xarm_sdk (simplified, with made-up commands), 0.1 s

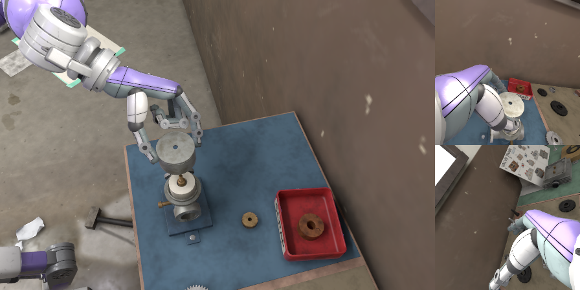R 467 -353 270, 88 37 -29, 26 -90 -36, 96, tips 15 -12 123, 21 106 124, 4 106 125, -13 107 122. L 492 13 165, 11 -72 -68, -99 -15 0, 34, tips 15 -13 124, 15 -80 125, 6 -44 65, -10 -41 58. Camera 470 -280 611, 16 52 -84, 96 -28 1
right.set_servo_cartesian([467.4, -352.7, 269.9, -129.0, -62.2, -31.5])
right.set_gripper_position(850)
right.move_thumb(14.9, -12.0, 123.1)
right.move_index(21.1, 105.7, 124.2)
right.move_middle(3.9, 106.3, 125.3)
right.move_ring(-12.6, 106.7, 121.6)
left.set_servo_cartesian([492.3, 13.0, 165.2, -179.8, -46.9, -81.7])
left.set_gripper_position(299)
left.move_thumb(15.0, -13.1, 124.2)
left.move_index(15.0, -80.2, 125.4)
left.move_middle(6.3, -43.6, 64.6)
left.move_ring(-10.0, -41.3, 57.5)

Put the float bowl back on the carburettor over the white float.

right.set_servo_cartesian([467.2, -352.6, 270.2, -129.0, -62.2, -31.5])
left.set_servo_cartesian([491.9, -8.9, 165.2, -179.8, -46.9, -82.7])
left.set_gripper_position(166)
left.move_thumb(16.1, -31.4, 121.4)
left.move_index(16.9, -61.3, 122.4)
left.move_middle(6.3, -43.6, 63.3)
